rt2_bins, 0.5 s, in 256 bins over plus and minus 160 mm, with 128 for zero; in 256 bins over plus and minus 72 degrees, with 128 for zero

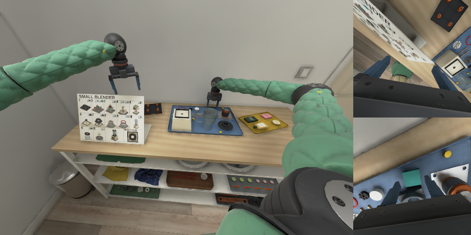R 789 -683 47, 0 0 -100, -63 -77 0, 64. L 798 -56 320, 0 0 -100, 0 -100 0, 110. Base. Camera 143 -43 596, 71 -33 -62, -42 -91 0

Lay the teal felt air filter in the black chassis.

0 127 129 109 128 128 128 107 128 128 128 128 128 128 0 128 128 128
